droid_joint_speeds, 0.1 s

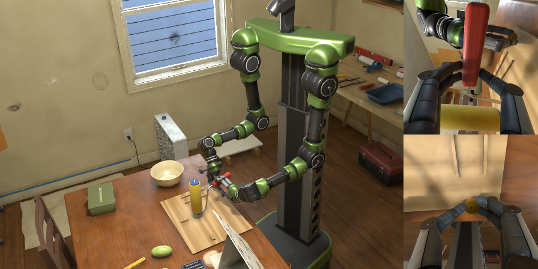R joints 9 -17 110 39 -89 95, 370 -200 803, 1 -2 -100, -24 -97 1, 18, tips 0 -17 144, 12 17 146, -12 19 146. L joints -17 -3 85 52 -71 -85, 426 -106 894, 2 -100 3, 0 -3 -100, 23, tips 0 20 144, 12 -20 146, -12 -20 146. Torso joints 673. Base. Camera 1495 1147 2166, -54 -67 -51, -75 66 -8

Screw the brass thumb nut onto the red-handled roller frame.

[-0.20, -0.04, 0.23, -0.41, -0.36, -0.57, 0.98, 0.000, 0.000, 0.000, 0.000, 0.000, 0.000, 0.000, 0.000, 0.000, 0.00, 0.00, 0.00, 0.00, 0.00, 0.00, 0.93, 0.000, 0.000, 0.000, 0.000, 0.000, 0.000, 0.000, 0.000, 0.000, 0.000, 0.000, 0.000, 0.00]
